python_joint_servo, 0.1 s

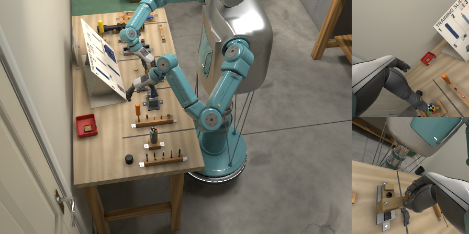R joints 75 30 -93 82 113 -76 -94, 397 -108 930, 0 0 -100, -75 66 0, 12, tips 15 34 124, 24 60 125, 6 61 125. L joints 52 49 -30 127 50 -103 47, 456 258 1133, 0 0 -100, -100 0 0, 96, tips 15 12 123, 21 -106 124, 4 -106 125. Torso joints 390. Base. Camera 517 1360 2375, -12 -61 -78, -99 16 2
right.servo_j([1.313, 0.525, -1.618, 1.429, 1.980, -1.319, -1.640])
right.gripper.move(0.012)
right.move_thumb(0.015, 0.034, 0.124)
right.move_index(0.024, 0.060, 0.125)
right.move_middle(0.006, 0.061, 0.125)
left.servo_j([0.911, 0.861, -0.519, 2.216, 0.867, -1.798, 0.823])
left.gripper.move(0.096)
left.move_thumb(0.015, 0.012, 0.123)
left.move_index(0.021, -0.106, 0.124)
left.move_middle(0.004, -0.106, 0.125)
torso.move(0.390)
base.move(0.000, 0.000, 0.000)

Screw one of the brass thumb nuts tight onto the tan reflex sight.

right.servo_j([1.314, 0.524, -1.618, 1.429, 1.979, -1.317, -1.637])
right.gripper.move(0.000)
right.move_thumb(0.016, 0.047, 0.119)
right.move_index(0.022, 0.054, 0.122)
right.move_middle(0.006, 0.055, 0.122)
